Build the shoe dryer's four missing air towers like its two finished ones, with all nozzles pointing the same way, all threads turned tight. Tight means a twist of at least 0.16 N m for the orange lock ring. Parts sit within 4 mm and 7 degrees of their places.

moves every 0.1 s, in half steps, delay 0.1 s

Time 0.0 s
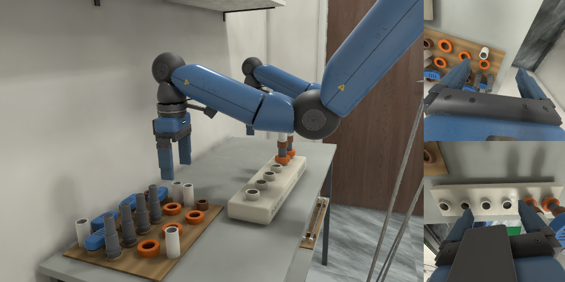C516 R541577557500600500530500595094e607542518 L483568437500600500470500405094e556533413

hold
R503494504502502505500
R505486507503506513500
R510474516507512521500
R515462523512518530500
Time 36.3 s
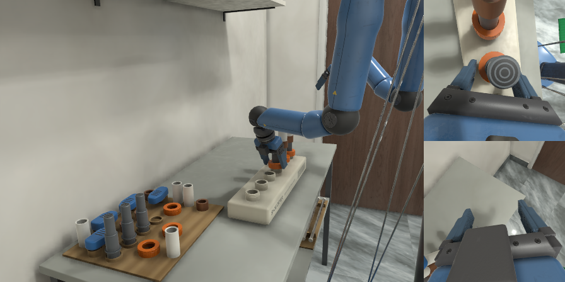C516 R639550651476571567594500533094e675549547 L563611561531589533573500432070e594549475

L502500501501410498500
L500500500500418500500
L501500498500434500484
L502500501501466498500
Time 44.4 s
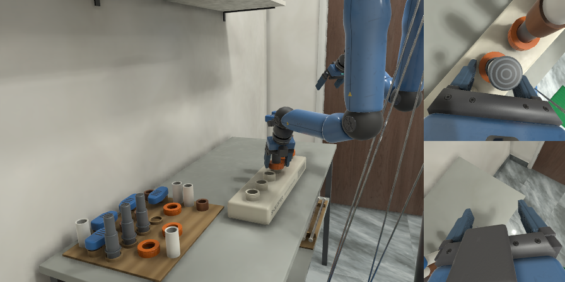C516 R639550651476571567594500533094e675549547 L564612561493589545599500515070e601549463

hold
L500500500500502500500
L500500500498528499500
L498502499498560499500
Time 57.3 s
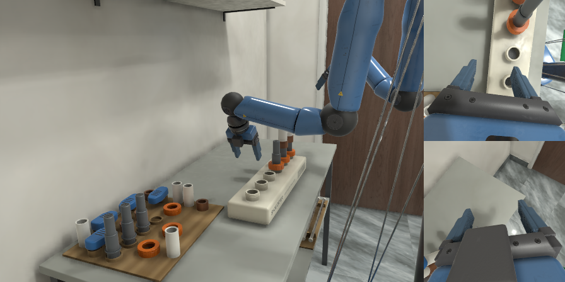C516 R639550651476571567594500533094e675549547 L532595536522589541588500452070e589549474

L407498436497462501500
L406500433497460501500
L407498431499460502500
L409496430500458500500
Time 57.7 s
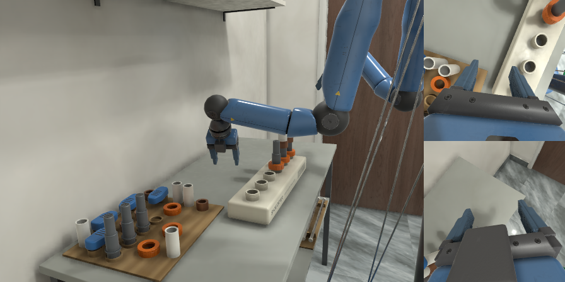C516 R639550651476571567594500533094e675549547 L512594522509589545598500480056e583548474

L410494429500458500500
L412492430499458502500
L410492429499456502500
L410490429499454502500
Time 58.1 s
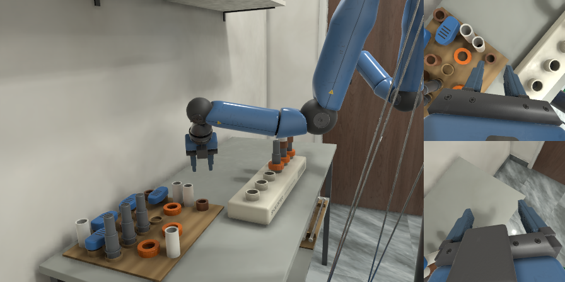C516 R639550651476571567594500533094e675549547 L494593508497589546600500508041e575546472

L410488429497454501500
L410488429498456499500
L410490429500454500500
L410494429499454502500
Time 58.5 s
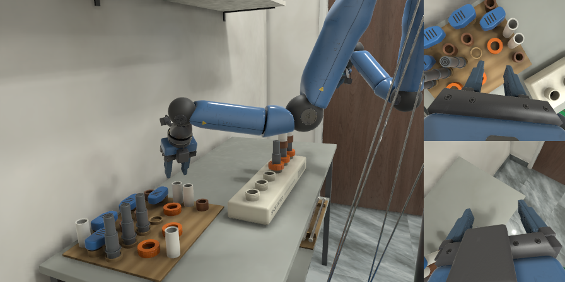C516 R639550651476571567594500533094e675549547 L475591493482589542591500541041e564543469

L409500430499454502500
L412504430499454502500
L420512436500458500500
L432518444498464499500
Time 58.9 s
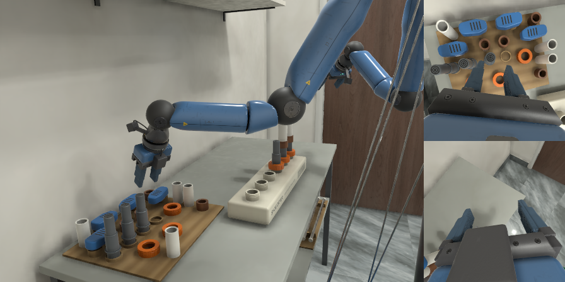C516 R639550651476571567594500533094e675549547 L455590477468589533572500570041e551537465

L452518458497474501500
L470514474499484502500
L487508489499492502500
L496502498
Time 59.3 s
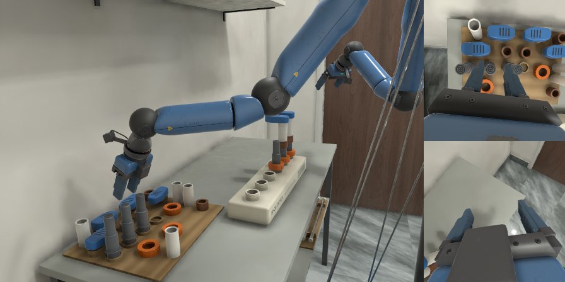C516 R638550651476571567594500533094e675549547 L441594466462589524552500585041e542530462

hold
hold
L500512500
L500528500
